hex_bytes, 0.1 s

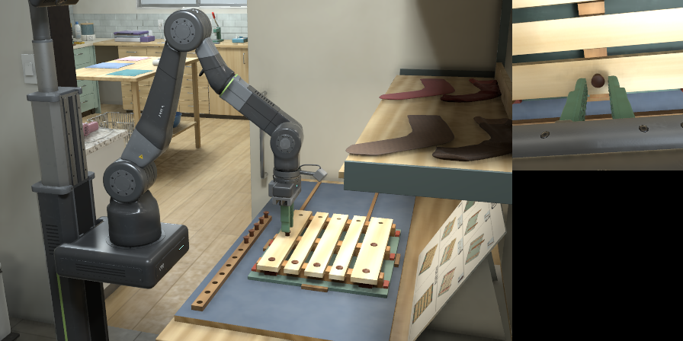R 69 601 1419, 0 100 0, -30 0 -95, 24. Base. Camera 685, -1 30 95, 100 2 0

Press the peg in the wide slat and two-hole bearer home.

7FD7FD7F8800800800FEF800800800
